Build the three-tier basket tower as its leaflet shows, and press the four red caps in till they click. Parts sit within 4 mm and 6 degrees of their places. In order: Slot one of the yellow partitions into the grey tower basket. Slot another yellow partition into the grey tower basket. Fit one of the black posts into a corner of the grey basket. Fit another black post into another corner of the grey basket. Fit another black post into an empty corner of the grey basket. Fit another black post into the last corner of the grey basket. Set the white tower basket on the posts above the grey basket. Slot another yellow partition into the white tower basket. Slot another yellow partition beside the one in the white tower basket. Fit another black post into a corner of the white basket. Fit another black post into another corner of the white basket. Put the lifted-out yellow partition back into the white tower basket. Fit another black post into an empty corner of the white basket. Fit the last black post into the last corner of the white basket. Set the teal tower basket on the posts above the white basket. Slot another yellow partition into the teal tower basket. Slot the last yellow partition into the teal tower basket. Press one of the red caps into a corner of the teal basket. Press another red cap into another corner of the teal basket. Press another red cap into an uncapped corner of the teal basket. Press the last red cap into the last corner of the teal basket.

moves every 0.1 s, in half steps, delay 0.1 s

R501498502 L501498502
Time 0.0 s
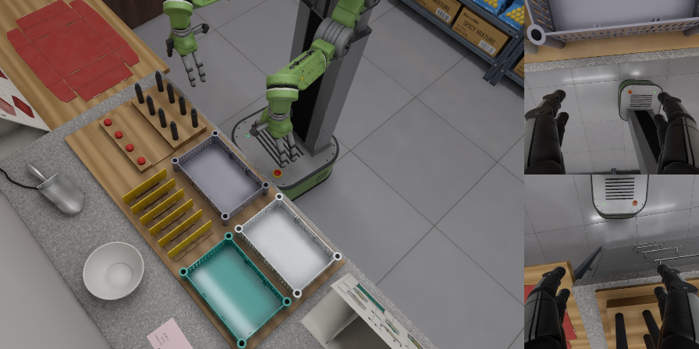C561 R455777499500600500558500418126t518426647i518574647m482574647r482426647e500730560 L526778428500600500442500582126t518574647i518426647m482426647r482574647e566733491

R501494502 L501492502
R501480502e500482500 L501480502e500482500
R502464503e500466500 L501466502e500468500
R501458502e500460500 L501458502e500460500
R501466502e500464500 L502464503e500464500
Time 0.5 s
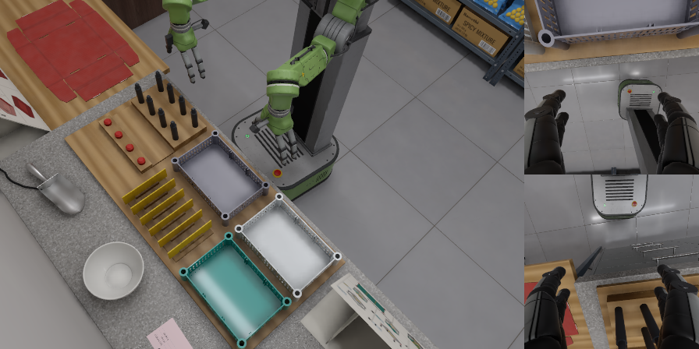C561 R455771499500600500558500418126t518426647i518574647m482574647r482426647e500723560 L526771428500600500442500582126t518574647i518426647m482426647r482574647e566726491

R501480502e500476500 L502478503e500478500
Le500492500
hold
hold
hold
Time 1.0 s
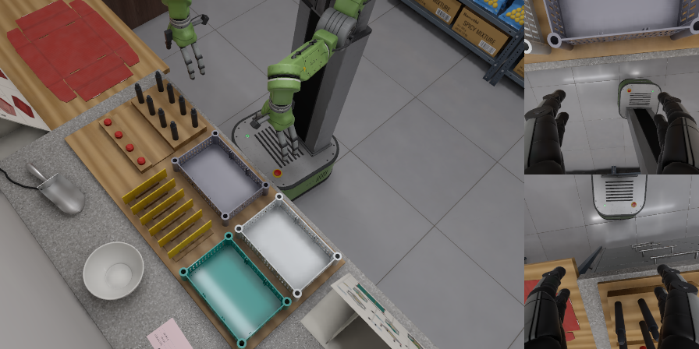C561 R455769499500600500558500418126t518426647i518574647m482574647r482426647e500720560 L526769428500600500442500582126t518574647i518426647m482426647r482574647e566724491

R499494506 L499498503500502500500
R489476512496496505500t500506500i500494500m500494500r500506500 L491496508500508500500
R475454521492492510500t500512500i500489500m500489500r500511500e503494515 L481496515498516501500
R463436531489488512500t500511500i500489500m500489500r500511500 L472494523499526503500
R458430535490488514500t500509499i500490499m500490499r500510499 L465492527501532502500
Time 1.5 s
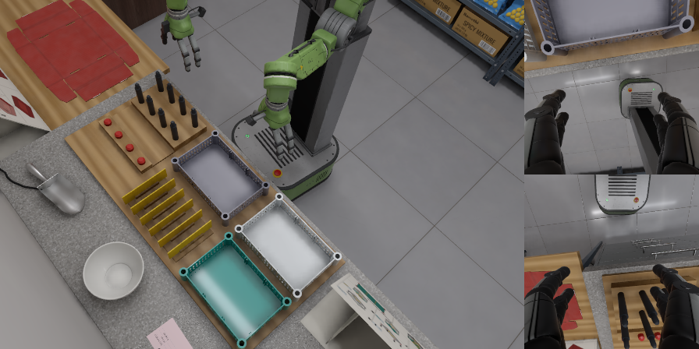C561 R450760503494600494562499422110t518437647i518563647m482563647r482437647e501719563 L522768430499600500453500588126t518574647i518426647m482426647r482574647e566724491

R501498502500500500500t500506500i500489500m500489500r500511500 L501498502500500500500
Rt500505500i500489500m500489500r500511500
R510516493t500506500i500488500m500488500r500512500
Rt500507500i500489500m500489500r500511500
Rt500508500i500489500m500489500r500511500 L502498503
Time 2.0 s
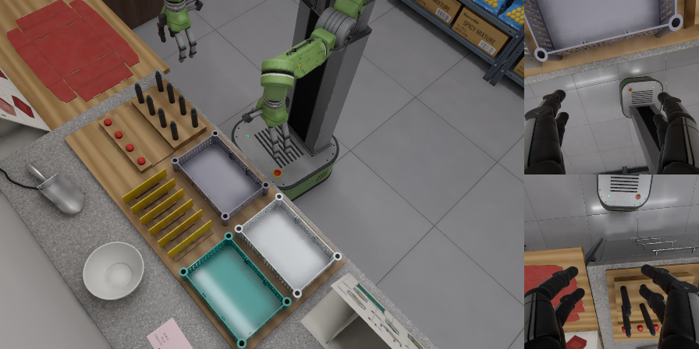C561 R450760503494600494562499422081t518448647i518545647m482545647r482455647e501719563 L522768430499600500453500588126t518574647i518426647m482426647r482574647e566724491

Rt500508500i500488500m500488500r500512500
Rt500508500i500488500m500488500r500512500
Rt500509500i500488500m500488500r500512500
Rt500509500i500488500m500488500r500512500
Rt500511500i500488500m500488500r500512500
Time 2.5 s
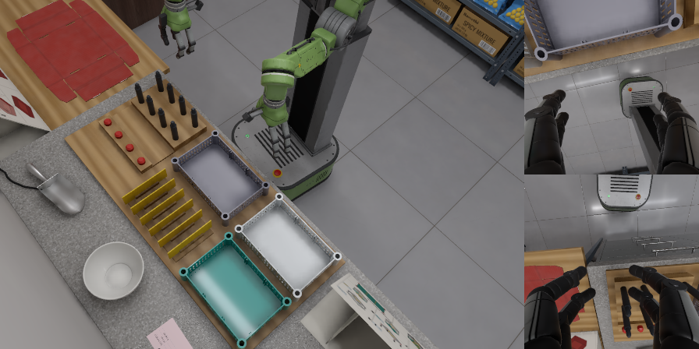C561 R450760503494600494562499422053t518461647i518529647m482529647r482471647e501719563 L522768431499600500453500588126t518574647i518426647m482426647r482574647e566724491

Rt500512500i500487500m500487500r500513500
Rt500512500i500489500m500489500r500511500
Rt500512500i500494500m500494500r500506500
Rt500513500i500497500m500497500r500503500
Rt500504498i500492497m500492497r500508497
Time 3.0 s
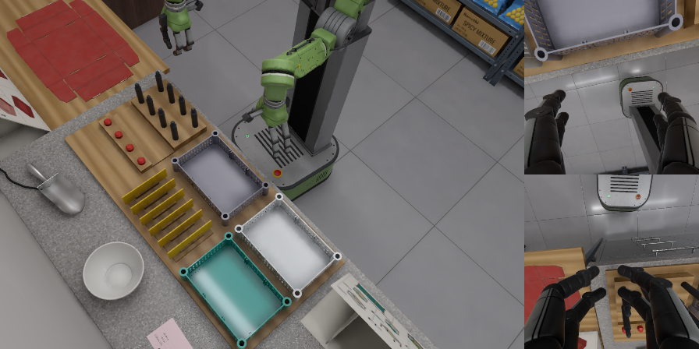C561 R450760503494600494562499422020t518480647i518516647m482516647r482484647e501719563 L522768430499600500453500588126t518574647i518426647m482426647r482574647e566724491

Rt500501500i500499500m500499500r500501500
R493484507498498504500t500501500i500499500m500499500r500501500 L492498496500506500500
R480464518496494508500t500510498i500490496m500490496r500510496e499504506 L481494486500514500500e493498490
R477466523492492510500t500500501i500502500m500502500r500498500 L471490481499524503500
R479482519492492510500t500501501 L462486479499530503500
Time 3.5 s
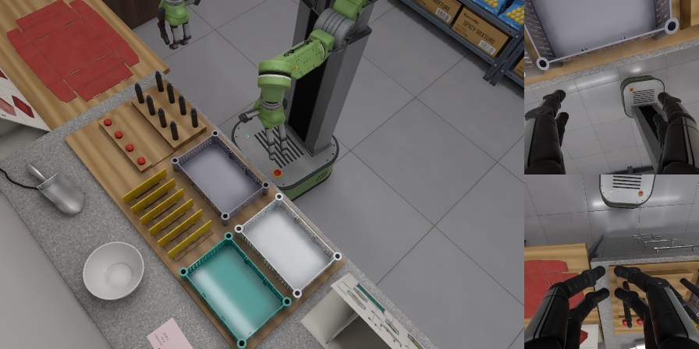C561 R446754506489599490566499425009t518485646i518510645m482510645r482490645e501720565 L517767427498600500465499594126t518574647i518426647m482426647r482574647e563723488

R489492512494494506500 L459486489499534503500
Rt500501500 L461490502501536502500
L463492517499536503500
L466492532499534503500
L469492544499534503500
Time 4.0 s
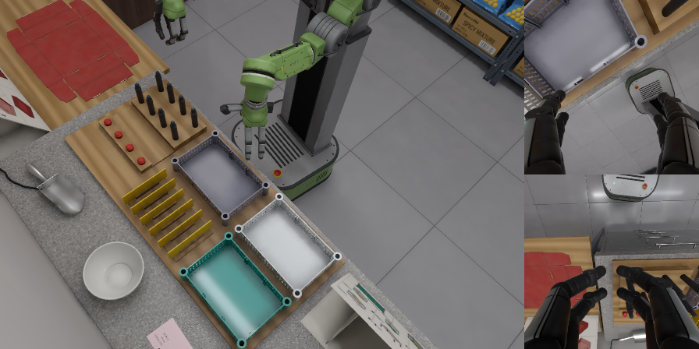C561 R444754507487598488567500426014t518485647i518515646m482515646r482485646e502721566 L506764430497600501497499600126t518574647i518426647m482426647r482574647e559722484

L469494551499536503500
L472496556501534502500
R501500502 L475494557501534502500
L480496556501534502500
L484498556501536502500
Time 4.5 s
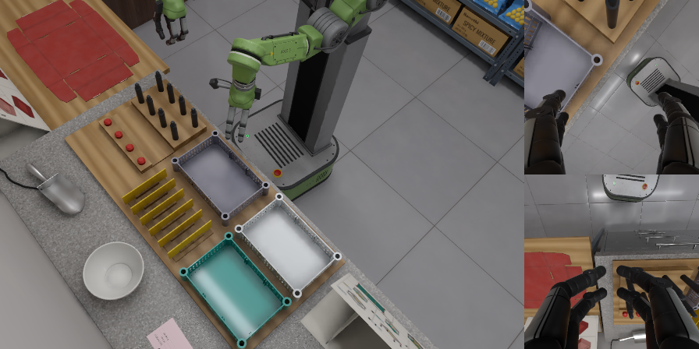C561 R444754507487598488567499426014t518485647i518515646m482515646r482485646e502721566 L499763445496600502530500595126t518574647i518426647m482426647r482574647e560722489

L491498556501536502500
L497498557502534503500
L501500557502534503500
L507500558501536502500
L511500557501534502500
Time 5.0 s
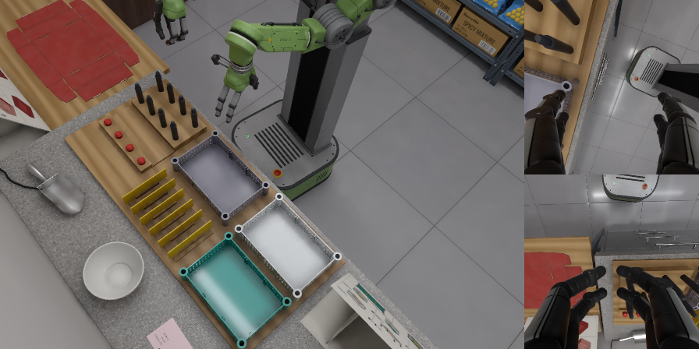C561 R444754507487598488567499426014t518485647i518515646m482515646r482485646e502721566 L498763459495600503558500582126t518574647i518426647m482426647r482574647e565723494

L514500553503532501500
L515502545503526501500
L514502532501518502500
L509500518500510500500
hold
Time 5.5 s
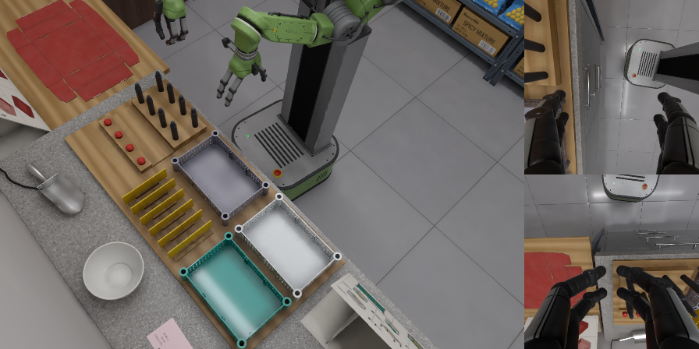C561 R444754507487598488567499426014t518485647i518515646m482515646r482485646e502721566 L501764469495600504574501567126t518574647i518426647m482426647r482574647e571724498

hold
hold
hold
hold
hold
R504496502 L503498505
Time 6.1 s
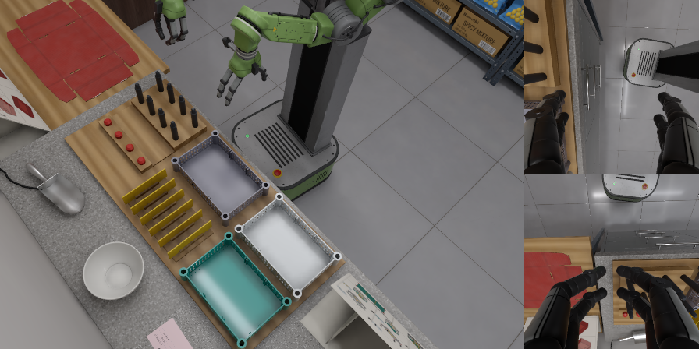C561 R444754507487598488567499426014t518485647i518515646m482515646r482485646e502721566 L501764469495600505574500567126t518574647i518426647m482426647r482574647e571724498

hold
hold
R502500503
hold
L503500501 B500501500
B501505500
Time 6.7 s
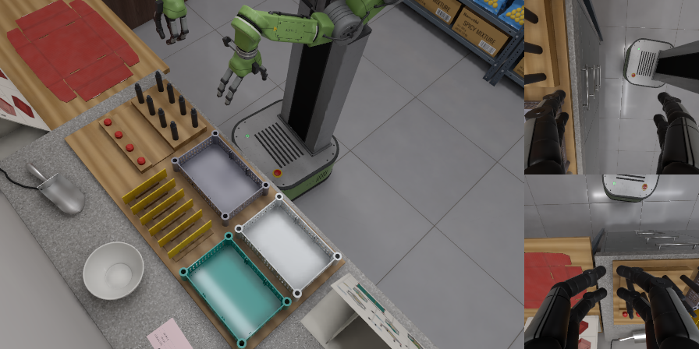C561 R445754507487598488567499426014t518485647i518515646m482515646r482485646e502721566 L502764470495600505574500568126t518574647i518426647m482426647r482574647e571724498

B501511500
B502518500
R506498494 B503525500
B504533500
B505539500
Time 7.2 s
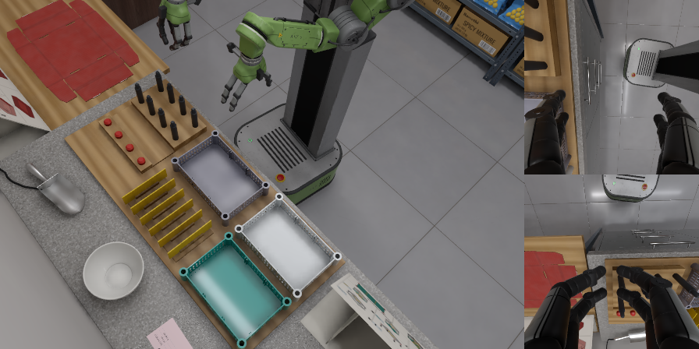C561 R450754498488598488567499426014t518485647i518515646m482515646r482485646e508721556 L507764460496600504574500568126t518574647i518426647m482426647r482574647e577724488

B506544500
B506548500
B506553500
B507557500
B508560500
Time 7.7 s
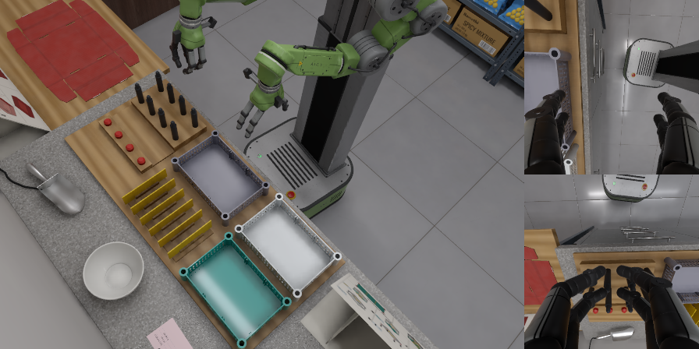C561 R463754473487598488567499426014t518485647i518515646m482515646r482485646e521721532 L520764436496600504574500568126t518574647i518426647m482426647r482574647e590724463

B508562500
B507563500
B507565500
B508564500
B508564499
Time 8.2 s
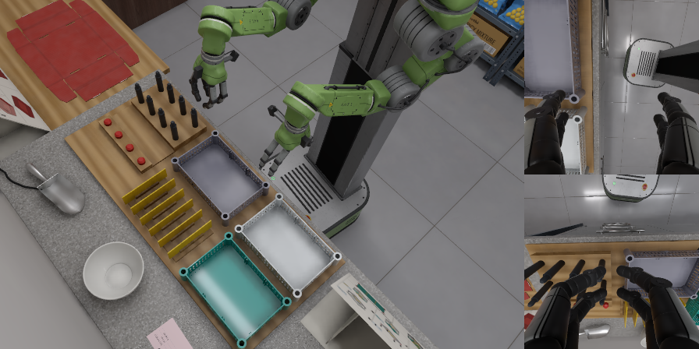C561 R480754442487598488567500426014t518485647i518515646m482515646r482485646e537721501 L537764404495600505574500568126t518574647i518426647m482426647r482574647e607724432

B508561499
B507559500
B507556500
B507552500
B506547500
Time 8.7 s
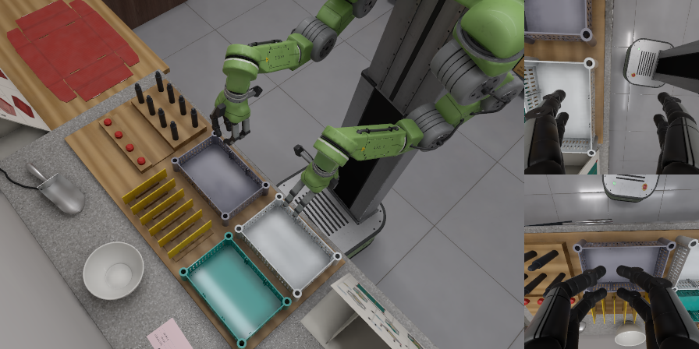C561 R495754414487598488567500426014t518485647i518515646m482515646r482485646e552721473 L552764376495600505574500567126t518574647i518426647m482426647r482574647e621724404

B505542500
B504536500
B503530500
B503523500
B502516500
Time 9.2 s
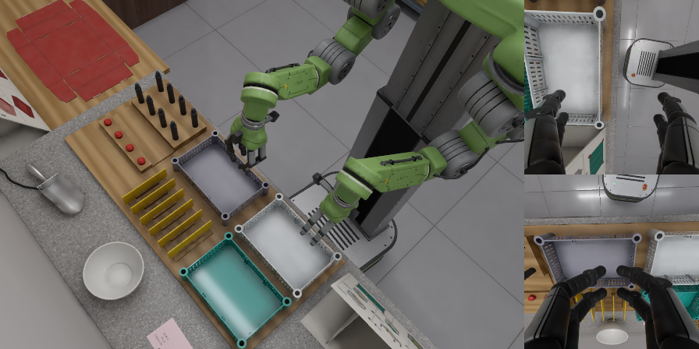C561 R504754397487598488567500426014t518485647i518515646m482515646r482485646e561721457 L561764359495600505574500567126t518574647i518426647m482426647r482574647e630724388

B501509500
hold
hold
E499500
E486500
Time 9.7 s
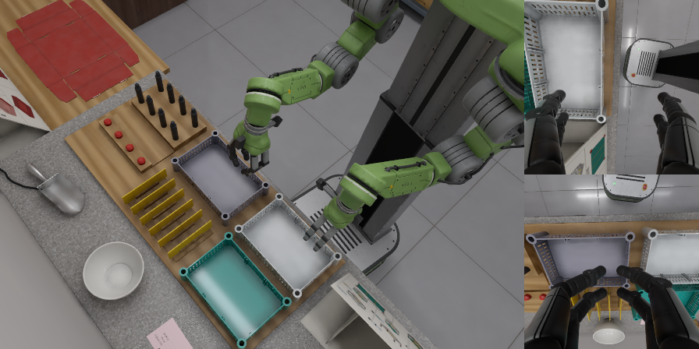C561 R504754396487598488567499426014t518485647i518515646m482515646r482485646e562721455 L561764358495600505574500567126t518574647i518426647m482426647r482574647e632724386

E459500
E425500
E398500
E386500
E393500
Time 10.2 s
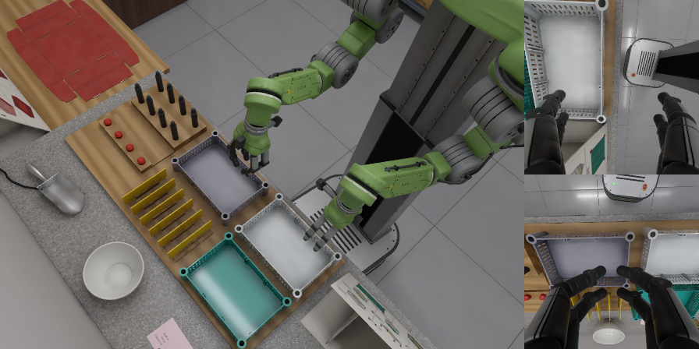C561 R505754395487598488567500426014t518485647i518515646m482515646r482485646e562721454 L562764358495600505574500567126t518574647i518426647m482426647r482574647e631724386

E418500
hold
hold
hold
hold
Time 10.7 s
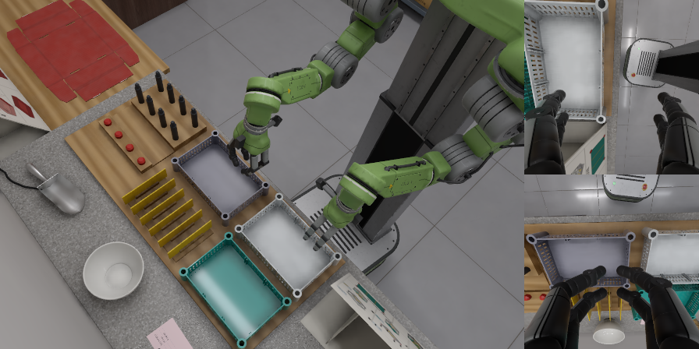C561 R505754396487598488567499426014t518485647i518515646m482515646r482485646e562721454 L562764358495600505574500567126t518574647i518426647m482426647r482574647e631724386

hold
hold
hold
R490494491
R479492474501500498500e472498470
R464506455503500499500
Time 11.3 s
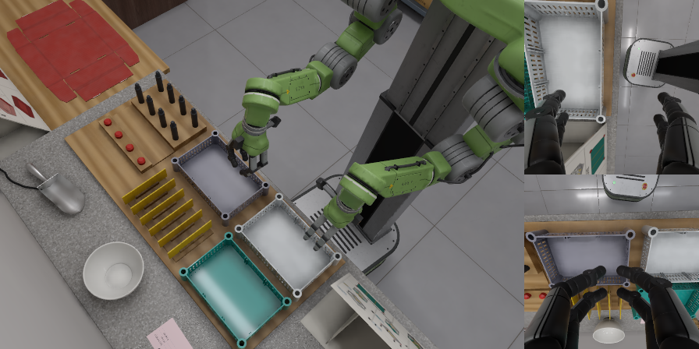C561 R502753393488599488567499426014t518485647i518515646m482515646r482485646e559720451 L562764358495600505574500567126t518574647i518426647m482426647r482574647e631724386

R450522442503500499500
R443530435
R444534433500500500500
R444534433500500500500
R444532433500500500500
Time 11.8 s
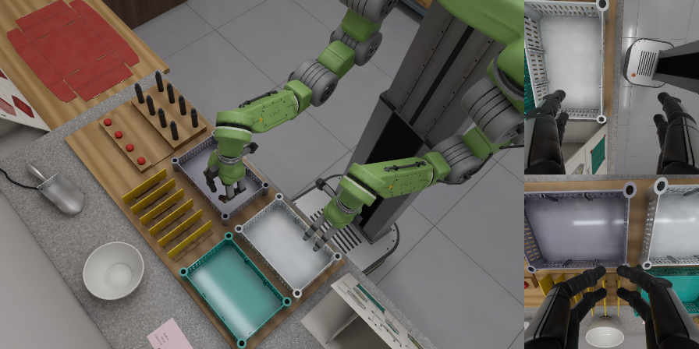C561 R487761375490599491567500426014t518485647i518515646m482515646r482485646e544719435 L561764358495600505574500567126t518574647i518426647m482426647r482574647e632724386

R443532435500500500500
R443534435
R447534437498500499500
R453532443
R466530462497502501500
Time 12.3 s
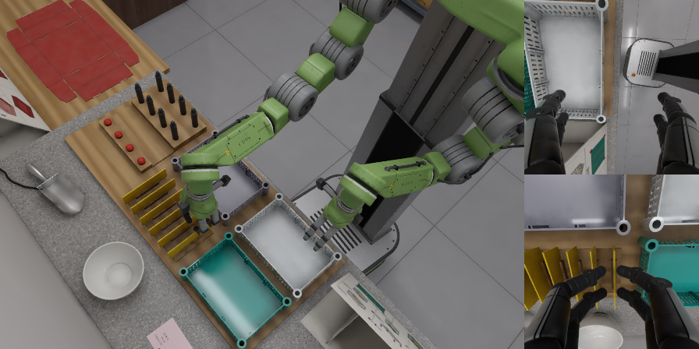C561 R472771358493600493567500426014t518485647i518515646m482515646r482485646e530712419 L562764358495600505574500567126t518574647i518426647m482426647r482574647e632724386

R483526480
R496514494499500502500
R500504500
R501500503
hold
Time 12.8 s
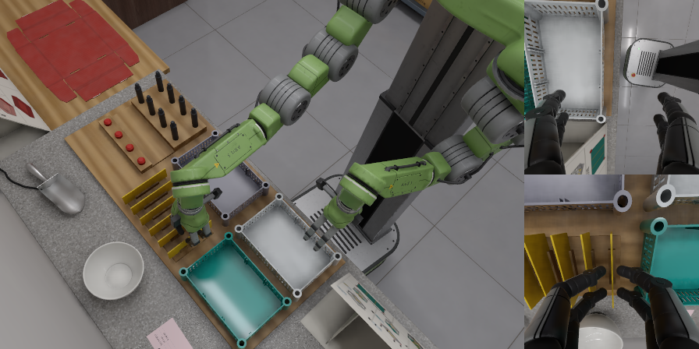C561 R470775355493600493567500426014t518485647i518515646m482515646r482485646e527710416 L562764358495600505574500567126t518574647i518426647m482426647r482574647e632724386

hold
hold
hold
R500498500
hold
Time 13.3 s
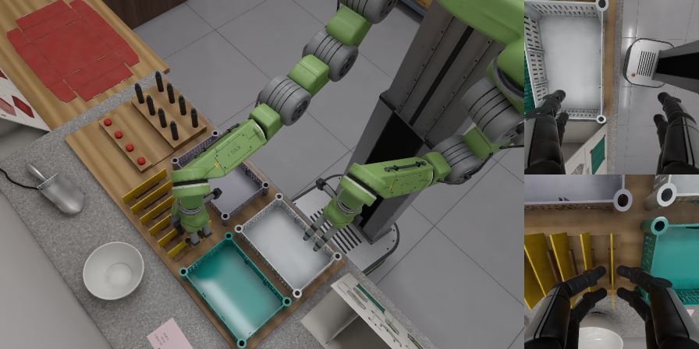C561 R470775354492599493567500426014t518485647i518515646m482515646r482485646e527710416 L562764358495600505574500567126t518574647i518426647m482426647r482574647e632724386

R501498503
hold
hold
R501514503e498492499
R504528501
R504530501
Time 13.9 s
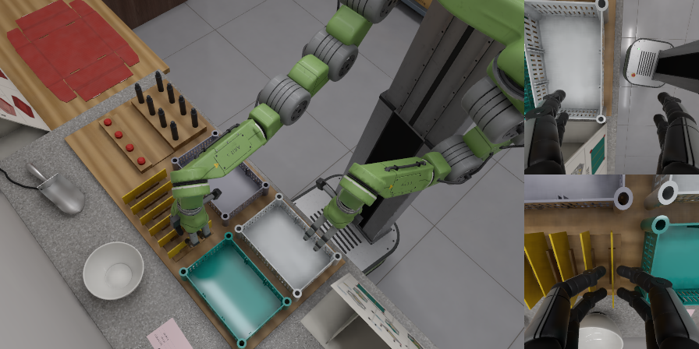C561 R470777355492599493567500425014t518485647i518515646m482515646r482485646e527709415 L562764358496600505574500567126t518574647i518426647m482426647r482574647e632723386

R503528503
R501514503
hold
hold
hold
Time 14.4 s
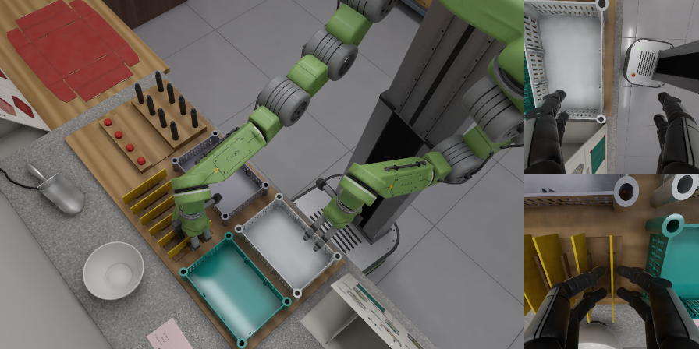C561 R470782355492599493567500425014t518485647i518515646m482515646r482485646e527711415 L562764358495600505574500567126t518574647i518426647m482426647r482574647e632724386

hold
hold
R503498503
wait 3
Rt500505500i500496501m500496501r500504501
hold
Rt500505500i500495500m500495500r500505500
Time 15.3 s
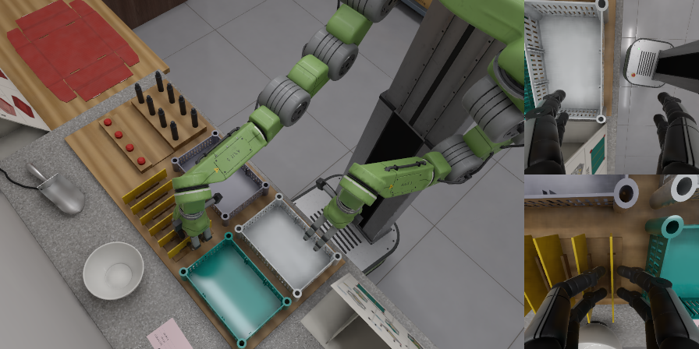C561 R470782355492599493567500425010t518488647i518514647m482514647r482486647e527711416 L562764358495600505574500567126t518574647i518426647m482426647r482574647e632724386

Rt500505500i500494500m500494500r500506500
Rt500505500i500494500m500494500r500506500
Rt500505500i500494500m500494500r500506500
R502486501t500506496i500490495m500491495r500509495
R501464503t500517490i500475485m500475485r500525485
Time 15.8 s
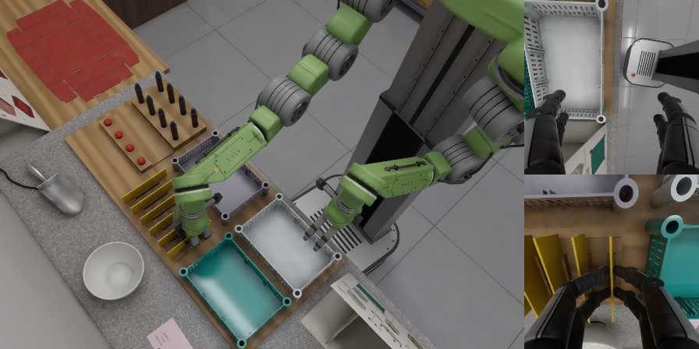C561 R470782355492599493567500425000t518493648i518508648m482508648r482492648e527711416 L562764358495600505574500567126t518574647i518426647m482426647r482574647e632724386

R507442511t500527482i500462471m500463472r500537472
R515426526t500529481i500461470m500461470r500539470
R527434547t500528481r500538471
R539458569m500462472
R547484582r500537472
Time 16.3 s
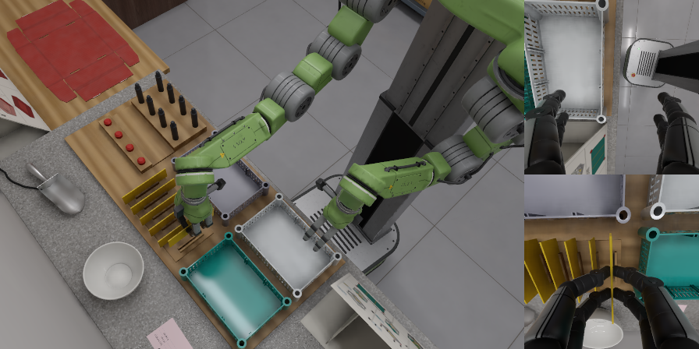C561 R474766361492599492567500426000t518494645i518506646m482506646r482494646e534713424 L562764358495600505574500567126t518574647i518426647m482426647r482574647e632724386

R549498587t500527482
R549506587
R549508587
R548510585
R548510581
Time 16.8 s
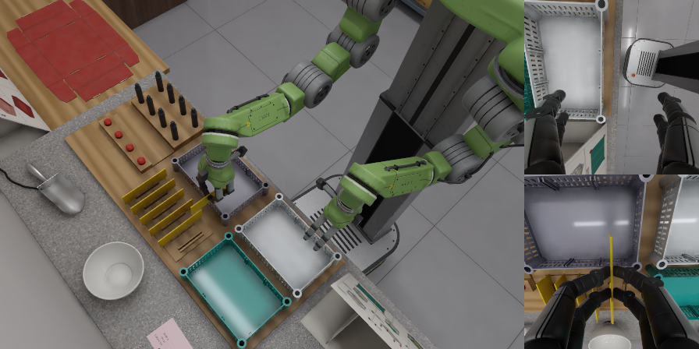C561 R487766385492599492567500426000t518494645i518506646m482506646r482494645e549723443 L562764358495600505574500567126t518574647i518426647m482426647r482574647e632724386

R537514567
R526520544e529508533
R513520523e515504518
Re504502506
hold
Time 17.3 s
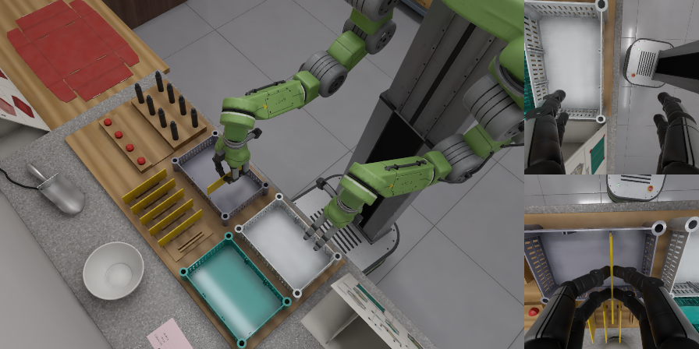C561 R494770397492599493567500426000t518494645i518506646m482506646r482494645e556726451 L562764358495600505574500567126t518574647i518426647m482426647r482574647e631723386

hold
hold
R505500504499500497500
R505502504497498495500
R503504503
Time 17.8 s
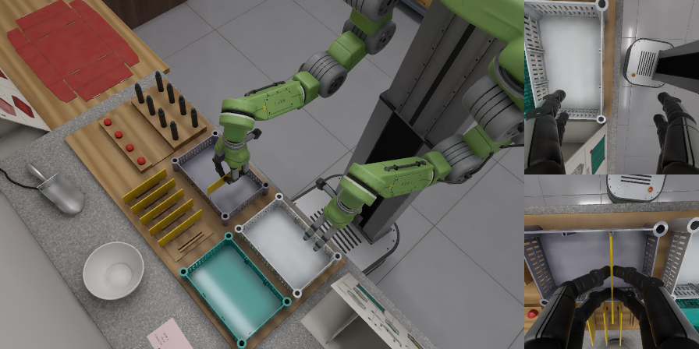C561 R494771397494600492567499426000t518494645i518506646m482506646r482494645e556726451 L562764358495600505574500567126t518574647i518426647m482426647r482574647e632723386

R502508501
R500510500
R502508501
R502508501
hold
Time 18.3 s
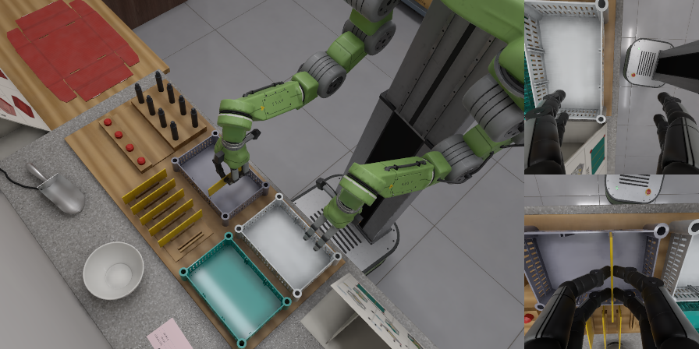C561 R494772397495600492567498426000t518495645i518506646m482506646r482494646e555726450 L562764358495600505574500567126t518574647i518426647m482426647r482574647e632723386

hold
R503504503
R503502503
R503494503
R503486503497500501500
